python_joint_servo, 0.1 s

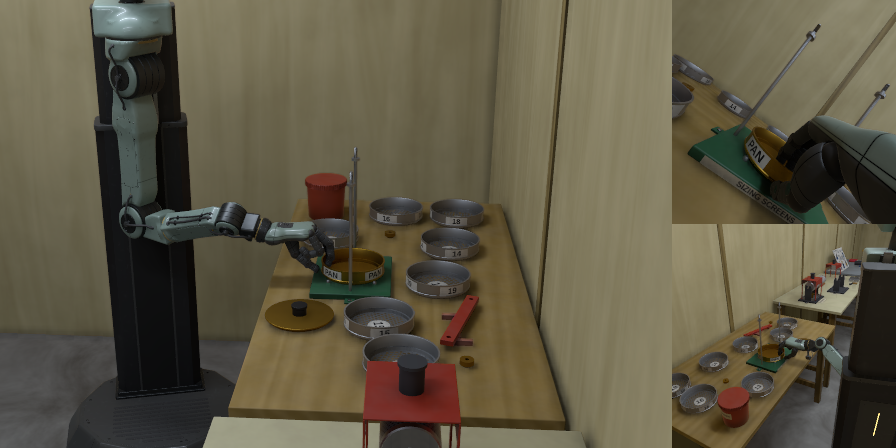R joints -43 -9 117 41 -48 -41, 350 440 46, 15 53 -83, 23 80 55, 20, tips 19 37 148, 31 75 150, 8 76 150, -14 48 77. Torso joints 588. Base. Camera 2535 28 985, -92 19 -35, 20 98 0
arm.servo_j([-0.755, -0.153, 2.042, 0.709, -0.846, -0.713])
arm.gripper.move(0.020)
arm.move_thumb(0.019, 0.037, 0.148)
arm.move_index(0.031, 0.075, 0.150)
arm.move_middle(0.008, 0.076, 0.150)
arm.move_ring(-0.014, 0.048, 0.077)
torso.move(0.588)
base.move(0.000, 0.000, 0.000)

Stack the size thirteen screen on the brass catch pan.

arm.move_thumb(0.019, 0.036, 0.149)
arm.move_index(0.031, 0.076, 0.150)
arm.move_ring(-0.013, 0.048, 0.080)
base.move(0.000, 0.000, 0.001)
